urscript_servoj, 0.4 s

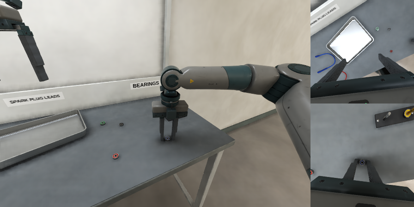R joints 112 29 -94 112 -70 89 -98, 516 -90 15, 0 0 -100, 0 -100 0, 38. L joints -17 144 34 82 140 -100 22, 515 374 284, 0 0 -100, 0 -100 0, 128. Torso joints 462. Base. Camera 146 -6 368, 89 -7 -45, -8 -100 0
servoj([1.9475, 0.5084, -1.6418, 1.9506, -1.2287, 1.5557, -1.7134]) # right
rq_move(180) # right
servoj([-0.2949, 2.5103, 0.5957, 1.4396, 2.4460, -1.7468, 0.3873]) # left
rq_move(0) # left
set_torso([0.462])
set_base([0.000, 0.000, 0.0000])

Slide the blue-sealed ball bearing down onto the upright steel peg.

servoj([1.9471, 0.5067, -1.6419, 1.9494, -1.2279, 1.5561, -1.7129]) # right
rq_move(255) # right
set_base([0.000, 0.000, 0.0001])
